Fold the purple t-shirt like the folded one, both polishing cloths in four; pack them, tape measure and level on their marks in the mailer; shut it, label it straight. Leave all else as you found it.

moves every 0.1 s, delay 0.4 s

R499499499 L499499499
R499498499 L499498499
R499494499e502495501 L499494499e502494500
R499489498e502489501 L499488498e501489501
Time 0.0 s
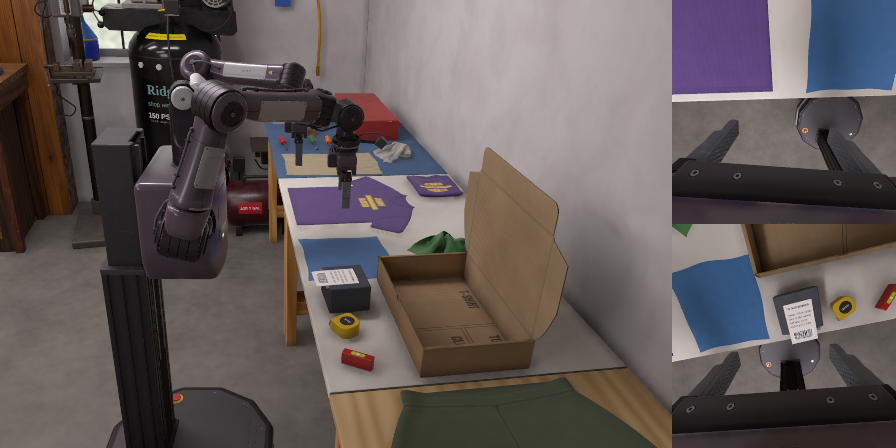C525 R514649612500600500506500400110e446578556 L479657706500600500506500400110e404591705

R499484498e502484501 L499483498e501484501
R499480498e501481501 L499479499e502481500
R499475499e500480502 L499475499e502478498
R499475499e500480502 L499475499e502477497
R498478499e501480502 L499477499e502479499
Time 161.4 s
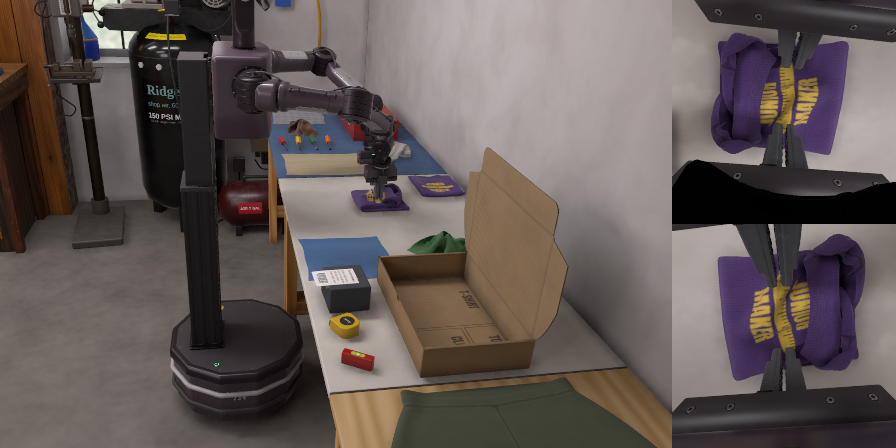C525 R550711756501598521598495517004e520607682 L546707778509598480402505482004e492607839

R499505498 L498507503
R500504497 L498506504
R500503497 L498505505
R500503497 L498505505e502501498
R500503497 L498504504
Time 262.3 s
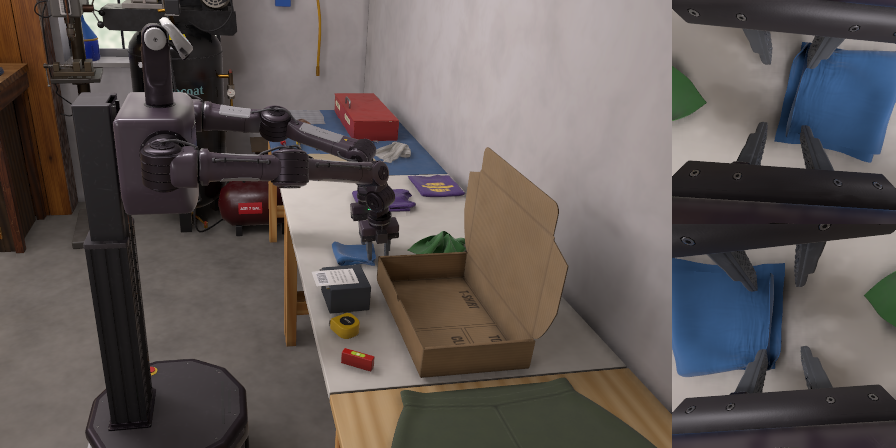C525 R544717656505598519598492517040e477628608 L540715678511598485402509482040e460629700

R498477498 L497478501
R497476498 L496476501
R497476498 L496477500
R497481498 L496483501
R497487498 L496488500
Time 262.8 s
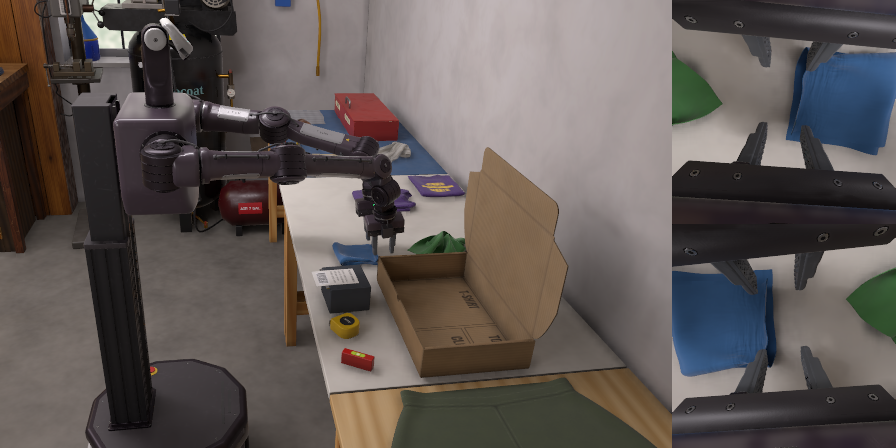C525 R547710657505598519598492517040e476625611 L543709678512598485402509482040e460626697

L495494500
hold
R495500499
hold
R496499498
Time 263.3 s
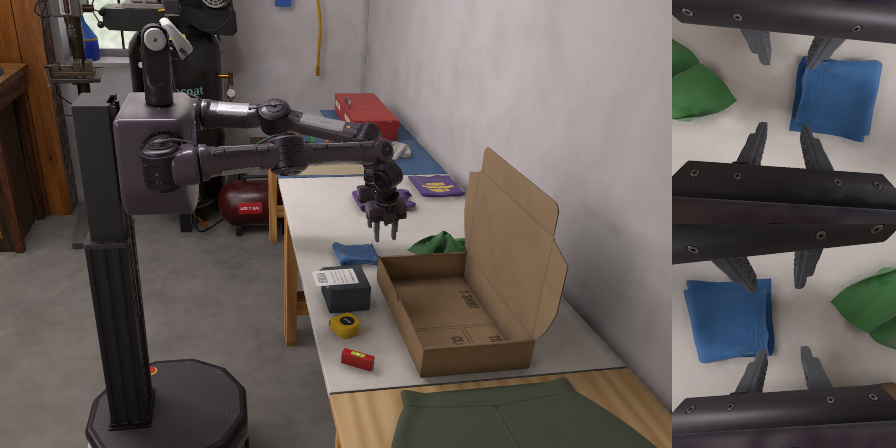C525 R548700657505598519598491517040e476620611 L544700679512598485402509482040e460621698

hold
R496497498 L496497500
R496490498e499493503 L496490500e500494494
R496482498e499484503 L495482499e500485496
R496477498e498481504 L494477500e500481497
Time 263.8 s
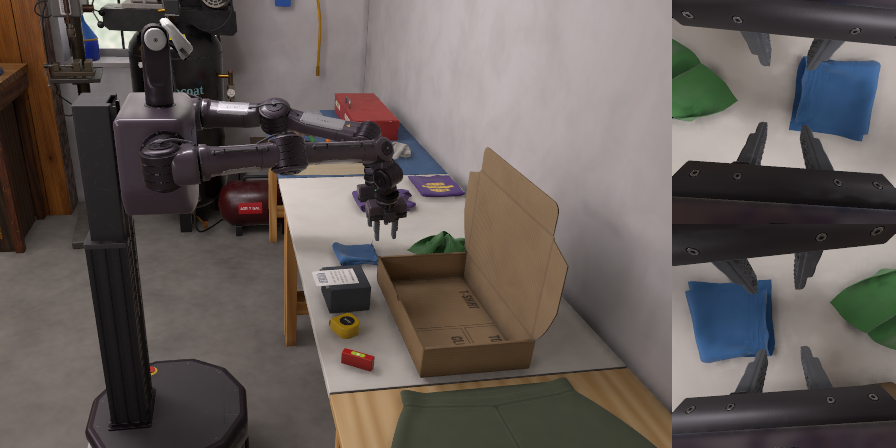C525 R548700657505598519598492517040e476620611 L543700679512598485402509482040e460621698

R495479498e498483505 L494479500e500483496
R495483498e498487505 L495483501e500486496
R496491498e498494505 L496491500e500494496
Le500500496
hold
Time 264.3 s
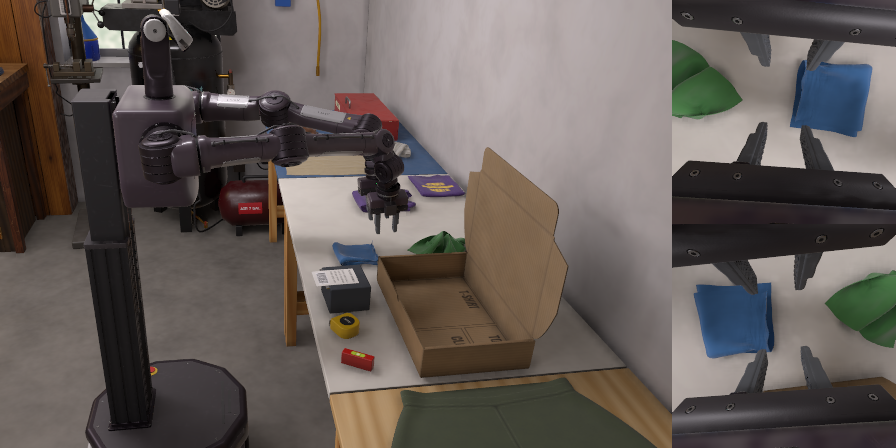C525 R548692657505598519598492517040e476611611 L543692678512598485402509482040e460612697

hold
hold
hold
R495499498 L494499500
R495500498
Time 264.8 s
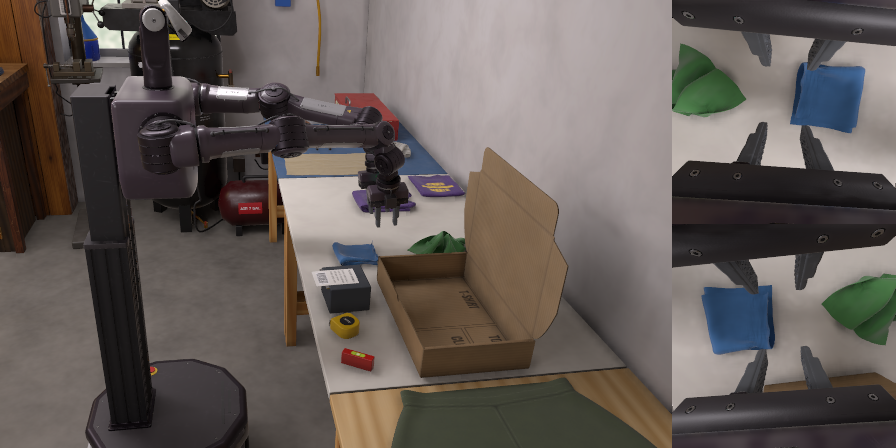C525 R548689657505598519598492517040e476609611 L544689678512598485402509482040e460610697

R494500497 L493499499 B502499501
R493499497 L492499499 B503498502
R493499497 L493500499 B504498502
R493500496 L492501498500501500500 B504498502
R492499496500501500500 L491499498 B505498503
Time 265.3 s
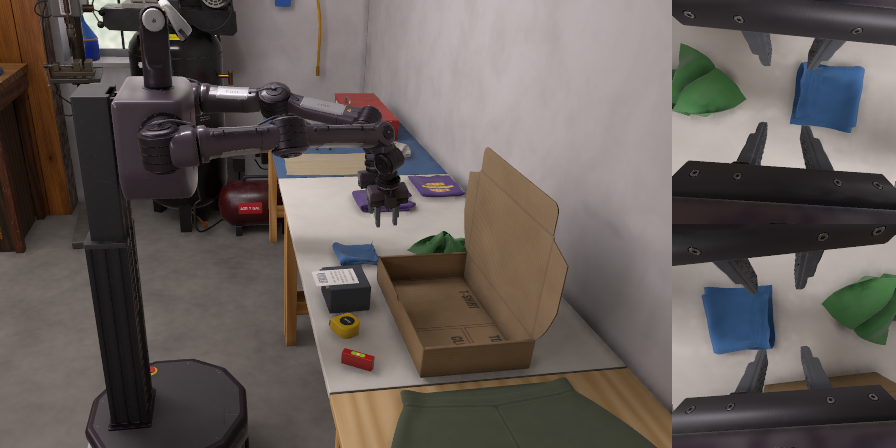C525 R547689657505598519598492517040e477608609 L543688678512598485402509482040e460609699

R491499496 L491499499 B505497504
R490499497 L490499498500501500500 B506497504
R490500496500501500500 L490500497 B507497504
R490500495 L490499497500501500500 B508496504
R489500495500501500500 L490500497 B509495505
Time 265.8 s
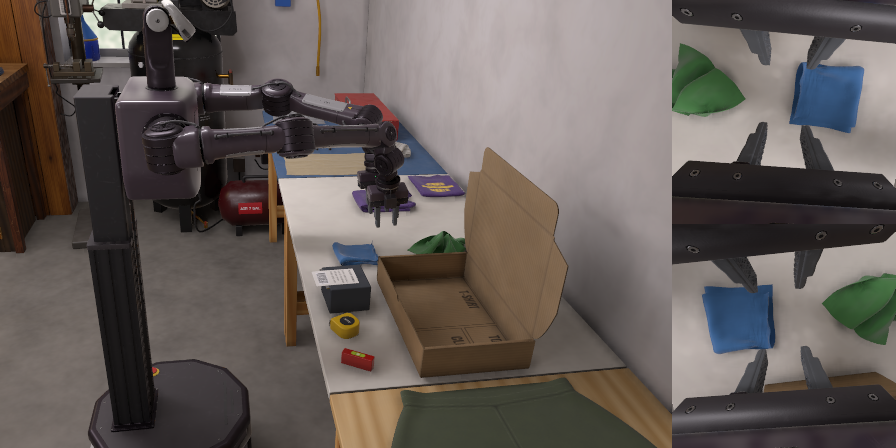C525 R547689657505598519598492517040e482607603 L543688679512598485402509482040e462608705

R489499495 L489499496500501500500 B509495505
R489499495500501500500 L488499495 B510496506
R488499496 L488499496500501500500 B510495506
R487499496499501500500 L488499497499502500500 B511495507
R486499495500502500500 L488499496 B511494507
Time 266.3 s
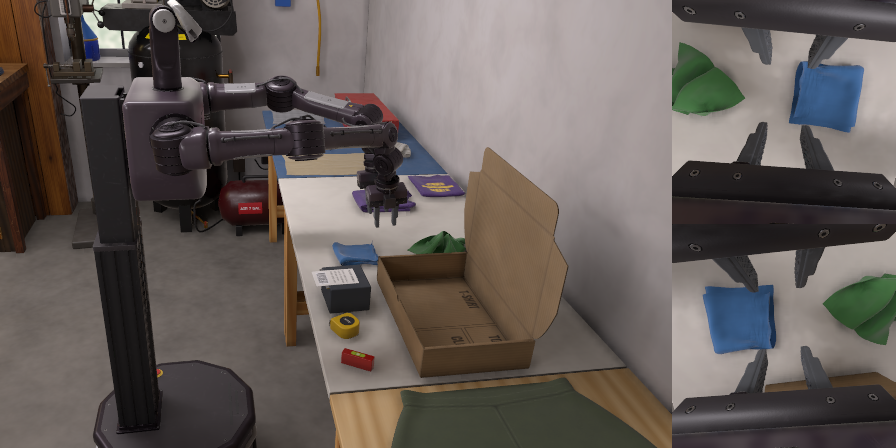C525 R547689657505598519598491517040e488606594 L543689679512598485402509482040e464607712

R487499494 L487499495500501500500 B512494507
R486500493500501500500 L487500494500502500500 B513494507
R486499494500502500500 L487499494 B513494507
R486499495 L486500495500501500500 B513493508
R485499494500501500500 L485499495500502500500 B514493508
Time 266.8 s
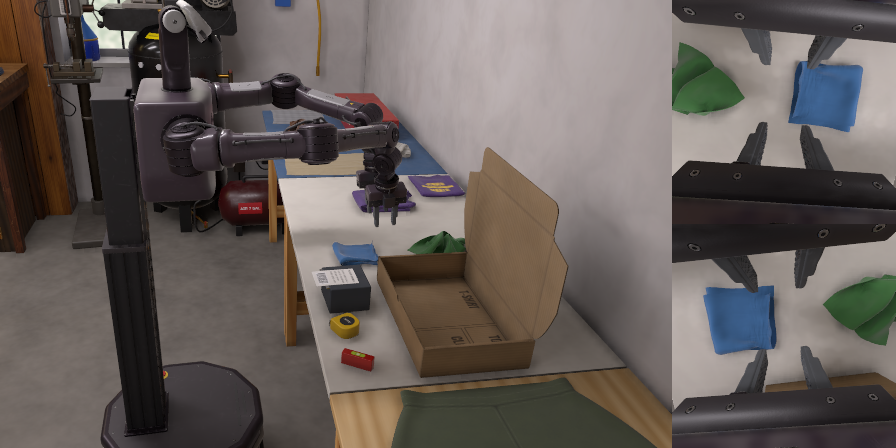C525 R547689657506598519598491517040e497605587 L542688679512598485402509482040e467606719

R484499494500502500500 L485499495 B514493508
R484500494 L486499494500502500500 B514493508
R484500493500501501500 L486500494 B514493509
R484499493500502501500 L485499494500502500500 B515493509
R484499494500502500500 L485499495 B515492509
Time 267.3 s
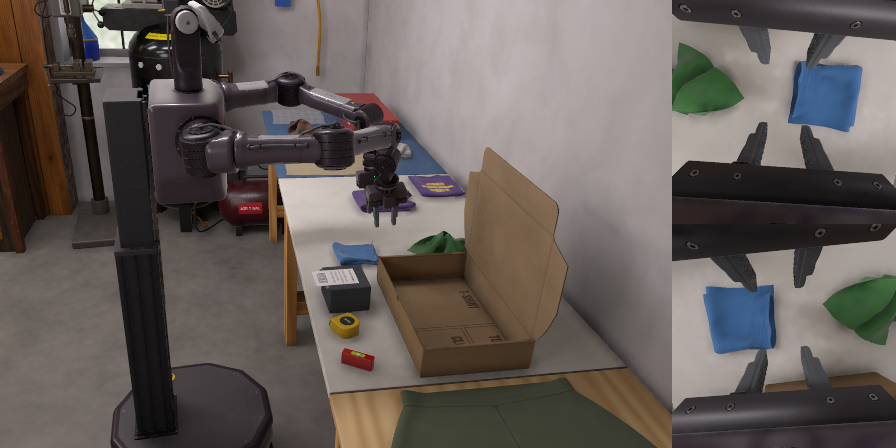C525 R547689657506598519598491517040e507605581 L542688679512598484402509482040e470606725

R484499494500502500500 L485500494500502501500 B515492509
R484500493 L485500494 B515493509
R484500493500501500500 L485499493500502500500 B515493509
R484499494500502500500 L484499494500502500500 B516492509
R484499494500502500500 L485499494500502500500 B516492509
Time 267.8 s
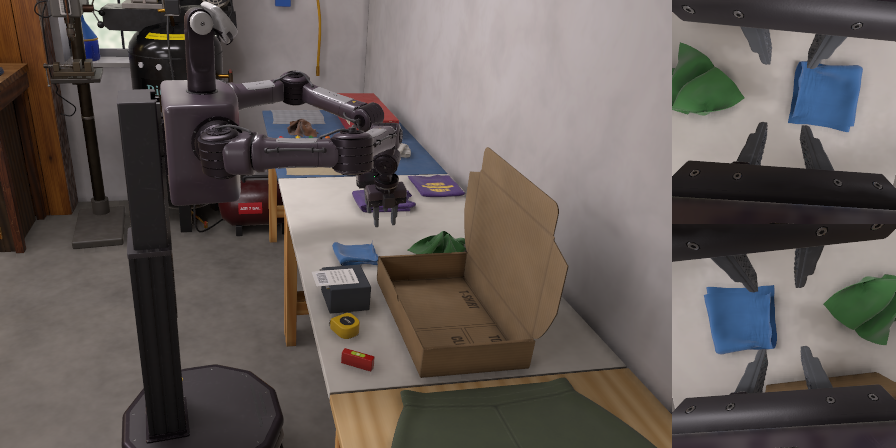C525 R547689657505598519598491517040e517606576 L542689679512598485402509482040e474607730

R484499494500502500500 L486500494500502500500 B515493509
R484499493 L485500494 B514493509
R484499494499502500500 L484499494500502500500 B515493508
R484499494 L485499494 B515493508
R485500494500501500500e499497496 L487500495500502500500 B514493509
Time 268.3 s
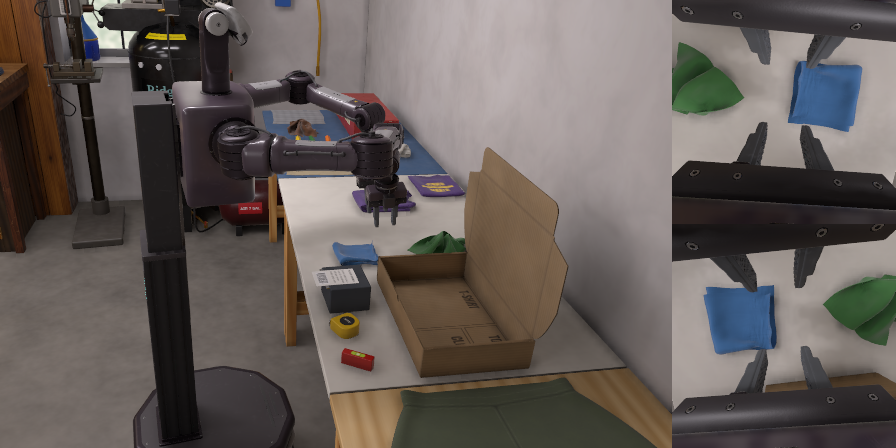C525 R547689657505598519598491517040e528607574 L542689679512598485402509482040e477607734

R486500494500502500500e500498494 L487500495 B514493509
R485498494500502500500 L486498494500502500500 B514493508
R485499495 L487499494 B514493507
R486501494500501500500 L487501495500501500500 B513493508
R487499495500502500500 L488499495500502500500 B512494508
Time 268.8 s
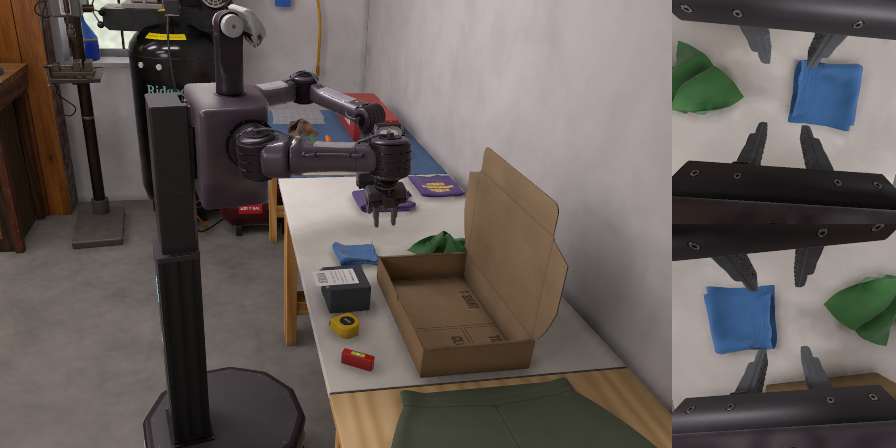C525 R547689657505598518598491517040e538607573 L542689679512598485402509482040e480608738

R487499495 L487499495 B512494507
R487499495500501500500 L488499496499501500500 B512494506
R488500495500501500500 L489499496500501500500 B511494507
R489500495500501500500 L490500495500501500500 B510495506
R489499495500501500500 L490499496500501500500 B510495506
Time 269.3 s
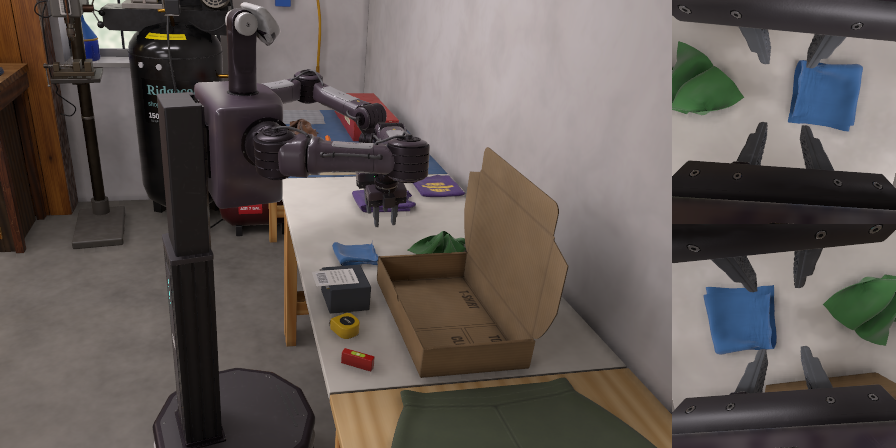C525 R547689657505598518598491518040e548607573 L542688679512598485402509482040e483608741

R489499496500501500500 L490499496500501500500 B509495505
R490499497500501500500 L491499497500501500500 B509496505
R491499497500501500500 L492500497 B508496505
R492499497 L493500497500501500500 B507496505
R493500497500501500500 L493500497 B506497504
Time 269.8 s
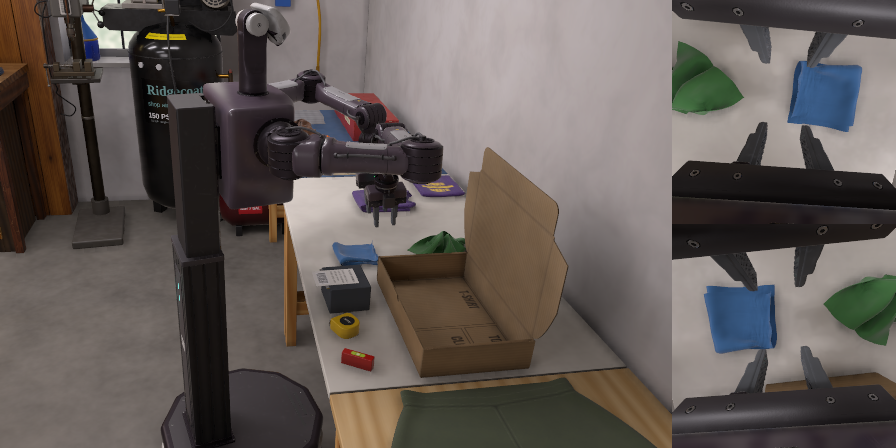C525 R547689657505598518598491518040e555608574 L542688679512598485402509482040e485608743

R493500497 L493499497500501500500 B506498503
R494499498 L494499498 B505497503
R495499498 L495499498500501500500 B505497503
R496499498500501500500 L496499498 B504498502
R496500498 L497499498 B503499501
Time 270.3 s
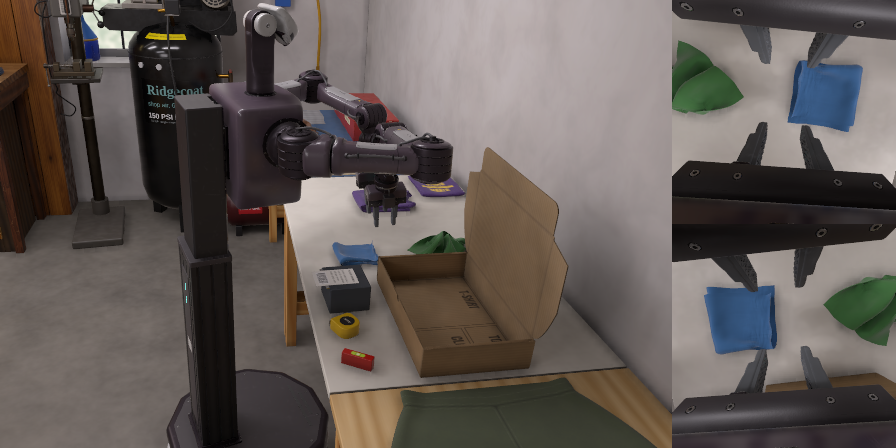C525 R546689657505598519598491518040e560608575 L542689679512598485402509482040e487609744

L497499499
R497499499 B501500501
hold
hold
L499500500
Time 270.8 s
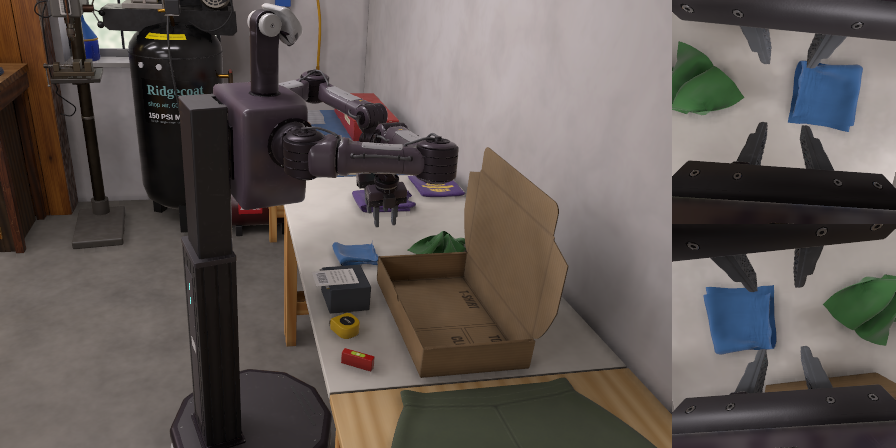C525 R547689657505598519598491518040e563609576 L542688679512598485402509482040e488609745

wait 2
L500499500500499500500
R499499498499497500500 L503500501502494502500e508495494
R499499496497493500497e500492503 L508502502503489504497e516488486
R500499493497492500500e500488502 L516504503504487505500e520484481
R500499491497492500500e499490500 L522505504504487505500e523485477
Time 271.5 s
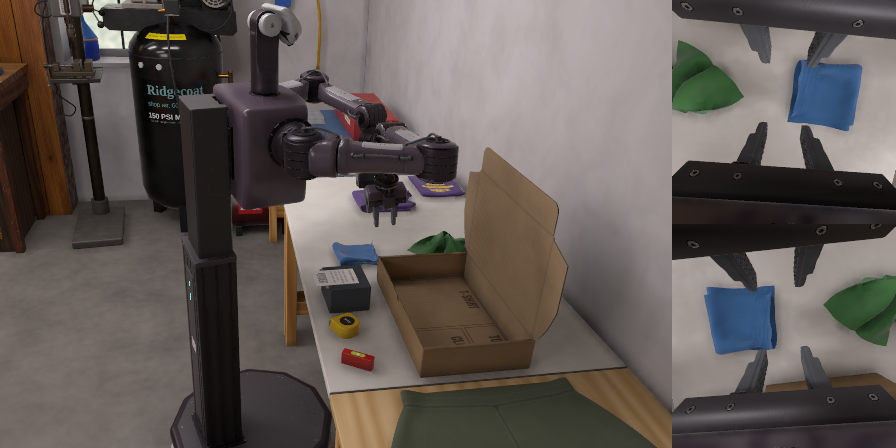C525 R547689658505598519598491518040e563609576 L542688679512598485402509482040e488609745

R500499489497492500500e499491498 L525506505504487505500e524485473
R500499488497493500500e499490497 L527507505504486505500e523490472
R501499487497493500500e498490496 L526508504504486504497e524495469
R501499486497492500500e498491495 L523508503504487504500e522498468
R501498486497492500500e498491495 L522509502502487502500e517504474
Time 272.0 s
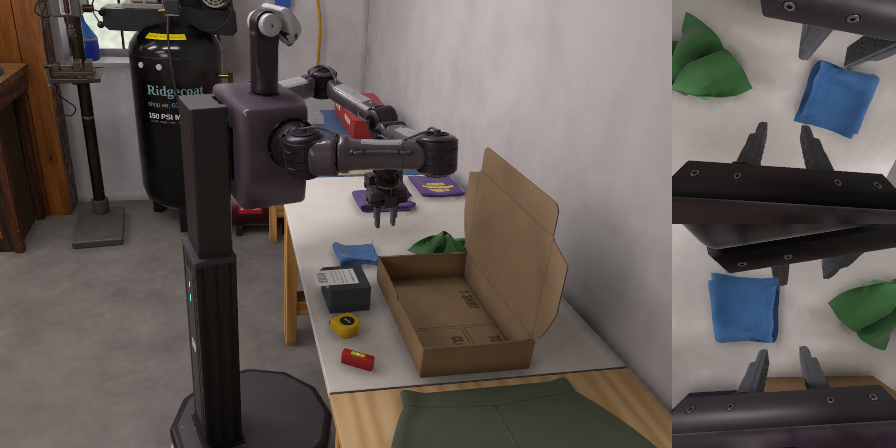C525 R547689654503599514595493531037e563603576 L550691681506600493408503462037e498601734

R500498487497492500497e498491496 L520511500501487500500
R500498488497492499497e498491497 L519514498500487499500
R500499488496493499500e499491497 L519516497500487499500
R500499489496493500500e498491501 L518516497500487500500
R500499491497492500500e498491502 L516514496500487500500
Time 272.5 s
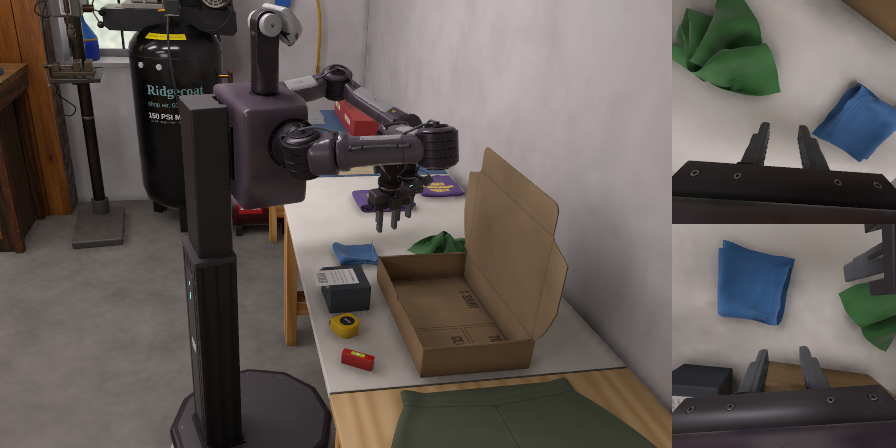C525 R547688647501600509589495544037e561598572 L565696682500600500421500439034e507601719

R500499494497492500500e499493503 L511511497500487499500
R499499496497493500500 L506507498500488499500
R498499498498496500500 L502503500
L499500500500498500500
hold
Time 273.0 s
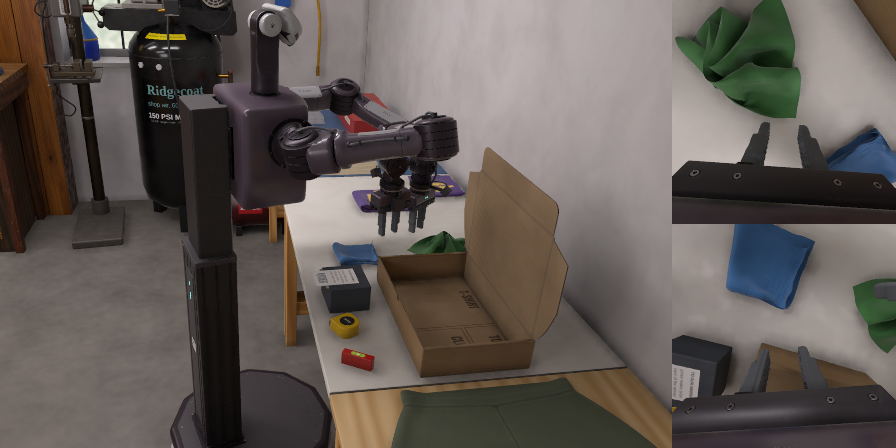C525 R548688641500600503582498558034e560593572 L575704679499600500439500421034e512609708

hold
hold
hold
R498499501
R498499502 L498499502
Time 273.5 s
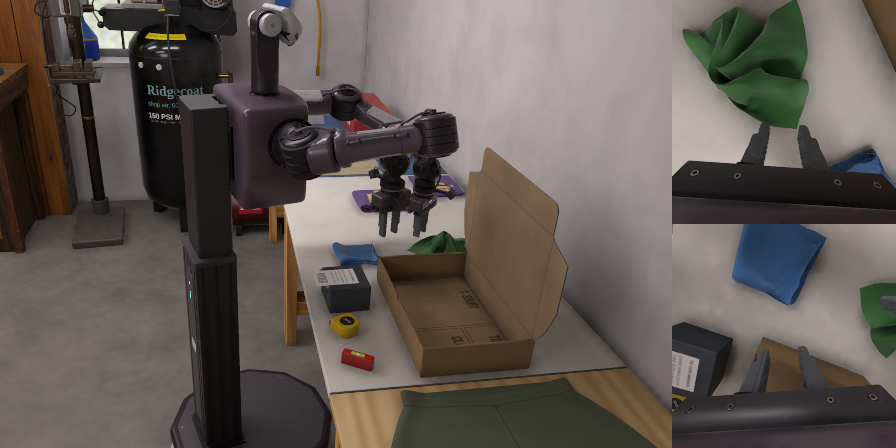C525 R548688640500600500579500562034e560592572 L576706679500600500446500416034e513611707

hold
hold
hold
L499503499500503499500
L499509499500506499500
L500515499500507500500
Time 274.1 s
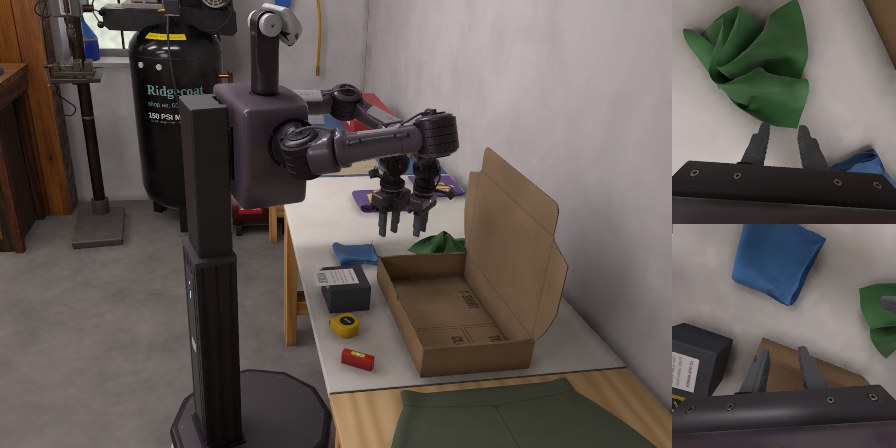C525 R548688640500600500579500562034e560592573 L576706679500600500446500416034e513611707

L501517499500507500500
L500515499500507500500
L500511500500506500500
L499507499500504500500
L498504500
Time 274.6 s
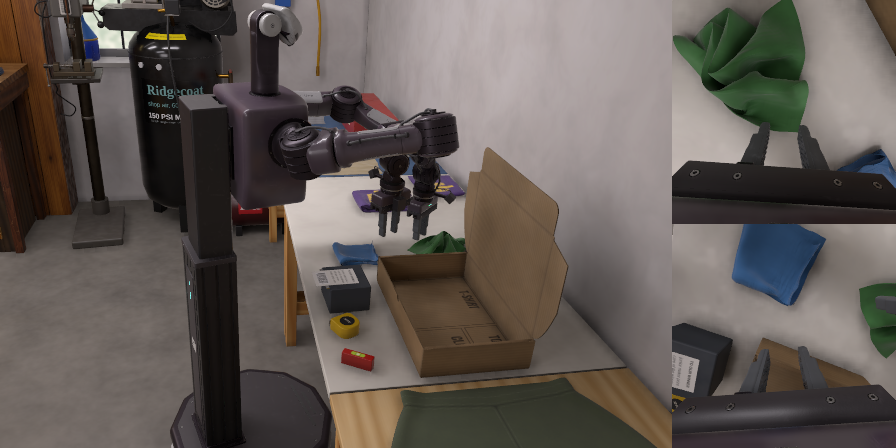C525 R548688640500600500579500562034e560592573 L577711679500600500439500421034e513614705

L498505501
L498506501
L498506500
L498506500
L498505500
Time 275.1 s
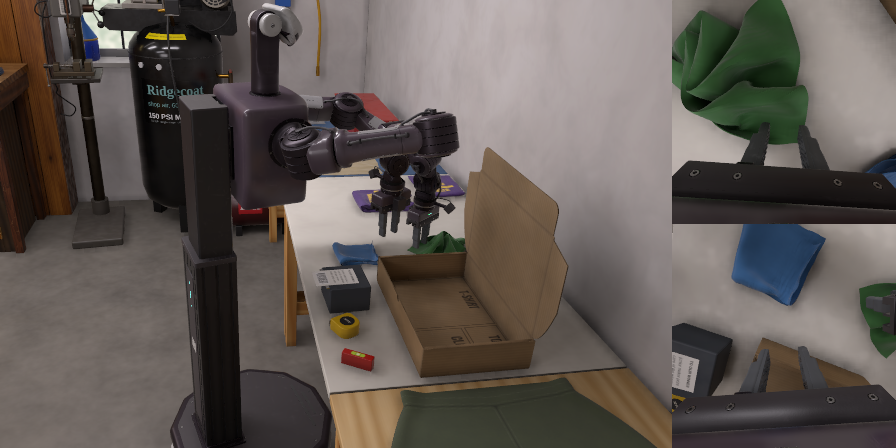C525 R548688640500600501579500562034e560592573 L578716678500600500433500426034e514617702

L498503500
L498501500
L498500500500500500494
L499500501
L499500502500500499490
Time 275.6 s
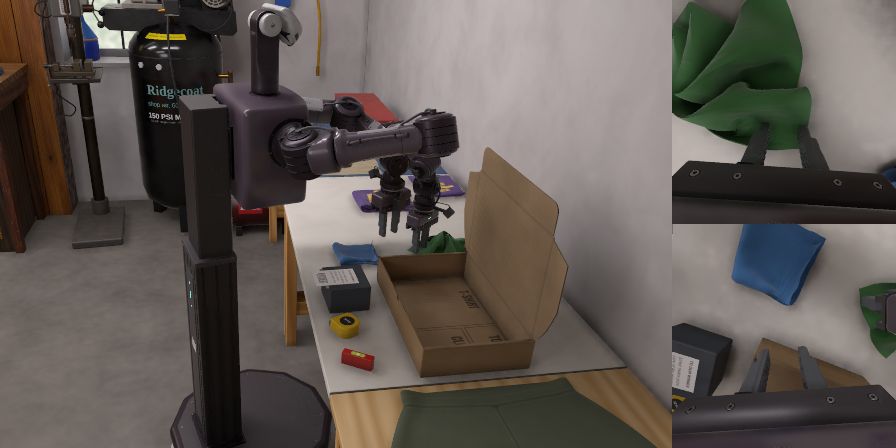C525 R548688640500600500579500562034e560592573 L578720678500600500433500426034e514619701

L500500503
L500500503500500500493
L500500503
L500500503500500500494
L499500503
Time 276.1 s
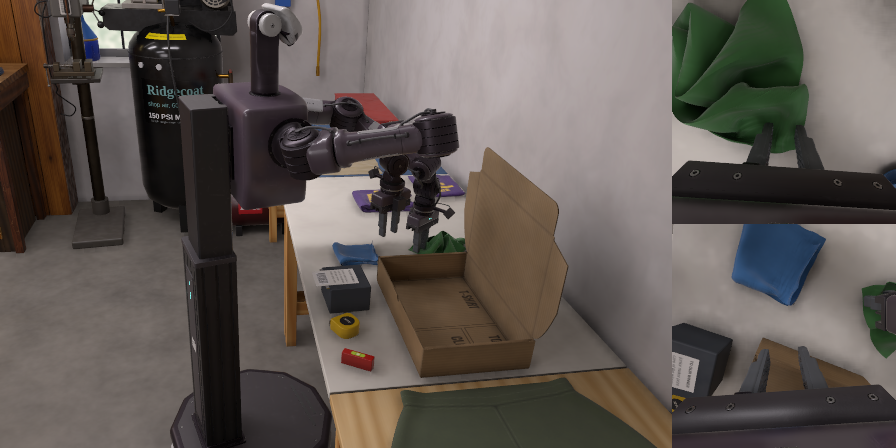C525 R548688640500600501579500562034e560592573 L578720679500600500433500426024e514619701

L499500503500500500496
L500500503
L500500503500500500495
hold
L499500502
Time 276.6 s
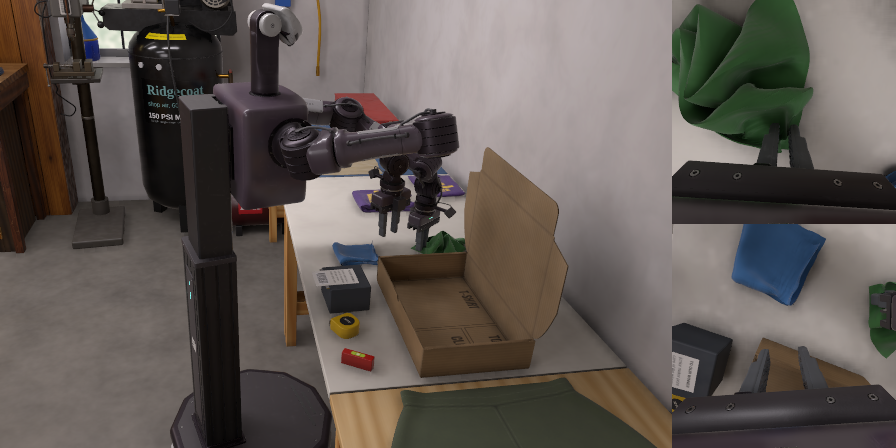C525 R548688640500600501579500562034e560592573 L579720680500600500433500426006e514620700

hold
hold
hold
R499500501500499500500 L496498502
R500500501 L493496503
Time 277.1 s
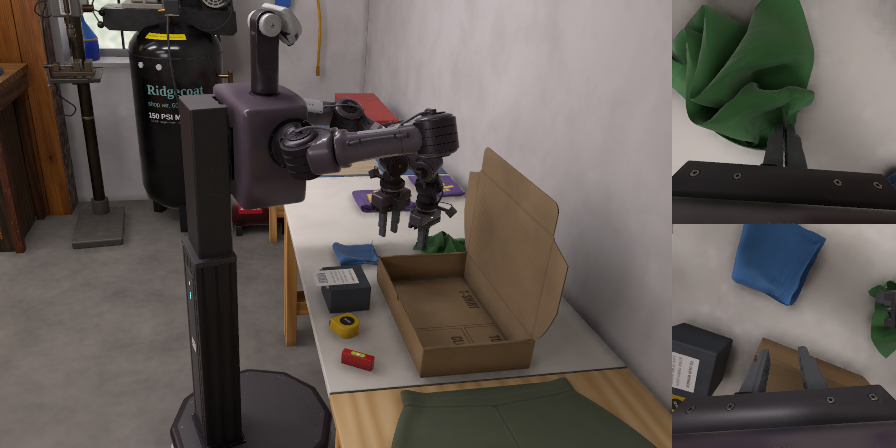C525 R548688640500600501579500562034e560592573 L580720681500600500433500426002e514620699

R500500502500498500500 L490494504
R500500502 L488493505
R501500502499498499500 L486495506500499499500
R501500503500498499500 L485497507499498499500
R502500504500498500500 L483499508499498499500
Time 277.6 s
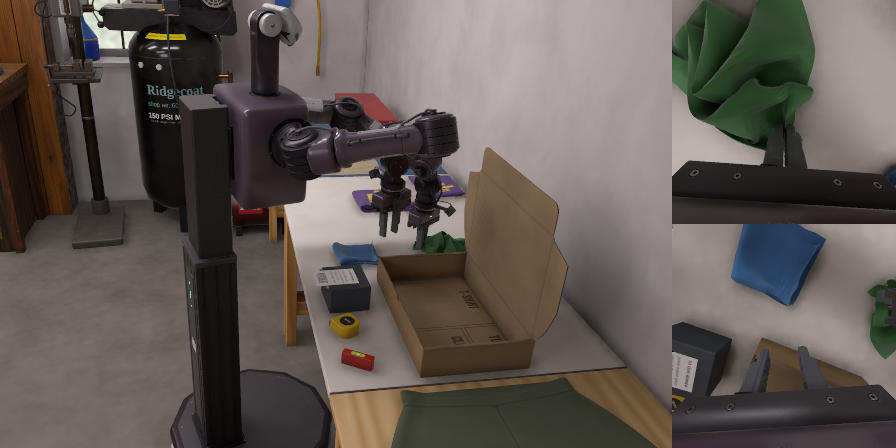C525 R548688641500600501578500563034e560593573 L578719682500600500433500426002e513618703

R503501504500498500500 L480499509
R503501505500498500500 L477499510499499499500e490494524
R502501505500498500500 L476499512499498499500
R503502507500497500500 L474499513499498499500
R504503510501496500500 L473499513499498499500
